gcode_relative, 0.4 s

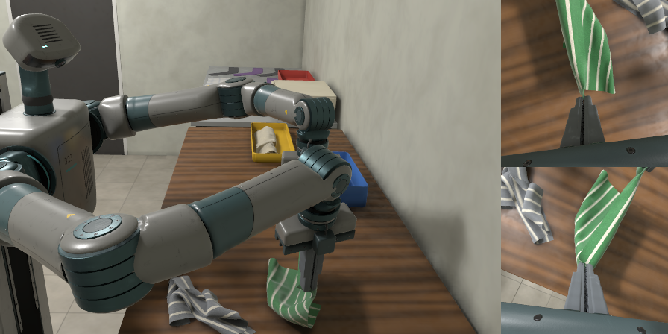R 660 -286 147, 0 26 -97, 93 34 9, 2. L 674 -47 148, 0 -1 -100, -100 6 0, 2. Base. Camera 567 -1032 676, -3 93 -37, 100 4 2

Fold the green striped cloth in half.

T1 G91 G1 X9.7 Y23.6 Z58.1 A-2.7 B-0.7 C-0.9 S0.0
T2 G91 G1 X-25.6 Y24.5 Z58.8 A0.0 B-0.1 C8.5 S0.0
